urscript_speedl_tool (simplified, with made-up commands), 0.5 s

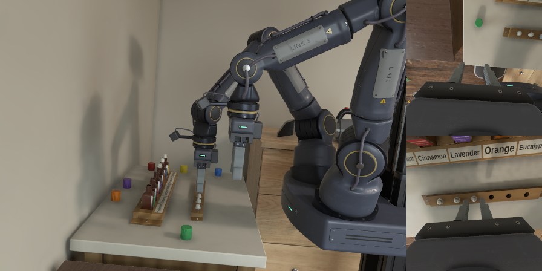R 19 336 1056, 0 100 0, 2 0 100, 26. L 91 210 796, 0 100 0, 3 0 100, 46. Base. Camera 383, 1 17 99, 100 -8 0

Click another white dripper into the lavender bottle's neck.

right: speedl(in_tool([0.000, -0.001, 0.029, 0.00, 0.00, 0.02]), a=5)
right: rq_move(195)
left: speedl(in_tool([-0.001, 0.000, 0.000, 0.00, 0.00, 0.00]), a=5)
left: rq_move(148)
set_base([0.000, 0.000, 0.000])
